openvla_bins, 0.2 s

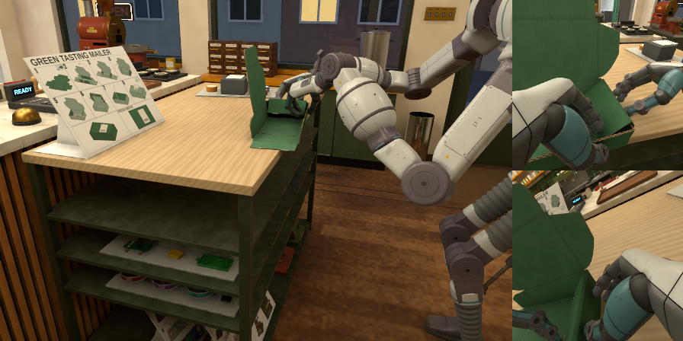R 130 -266 1472, -21 81 -54, -93 0 37, 45, tips 21 26 154, 30 91 155, 6 91 155. L 175 -222 1377, 13 58 81, 97 10 -22, 23, tips 21 -36 153, 29 -79 155, 6 -80 154. Base. Camera 1240, 1 -92 -39

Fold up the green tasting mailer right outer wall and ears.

127 126 129 131 133 138 109 129 126 128 128 128 128 128 129 128 128 128 128 128 128 128 49 128 128 128 129 127 128 128 128 128 128 128 128
